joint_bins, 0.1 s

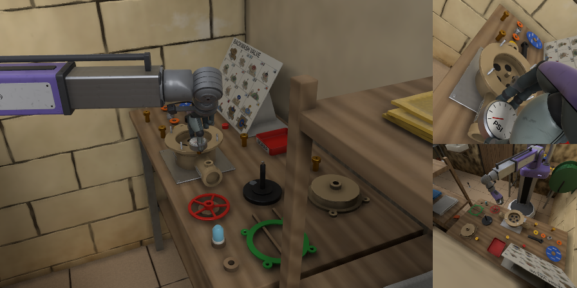R joints 32 88 181 36 -95 -101, 637 -241 177, 1 -1 -100, 34 94 -1, 42, tips 14 16 122, 24 73 123, 6 73 123, -8 28 65, -17 31 56. Torso joints 702. Base. Camera 170 -1062 694, 47 73 -49, 83 -56 -4

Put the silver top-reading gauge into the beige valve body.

119 128 133 126 121 119 74 128 128 128 128 128 128 128 128 128 128 128 128 128 128 128 128 128 128 128
